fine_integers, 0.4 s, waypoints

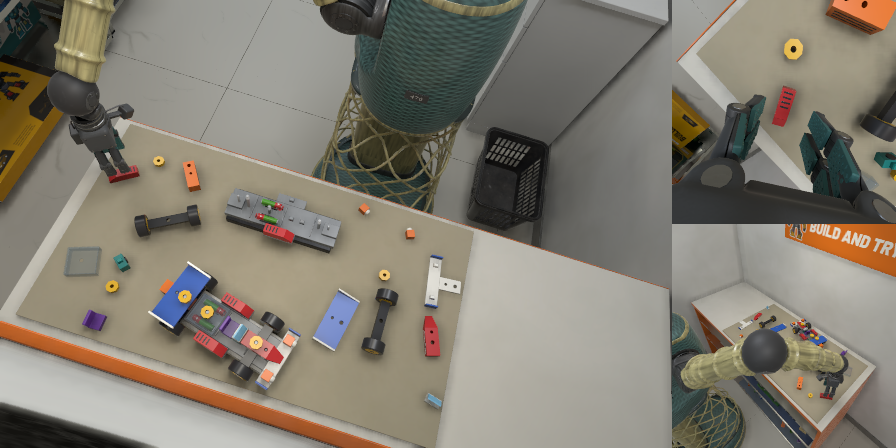R 562 -654 100, -1 0 -100, 82 58 0, 55. Base. Camera 1020 -96 1083, -42 -1 -91, -26 96 11
56165,-65356,10001,-14387,-27876,42,5544,0,0,0

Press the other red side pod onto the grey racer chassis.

56209,-65364,9677,-14416,-27871,88,4046,4,0,2
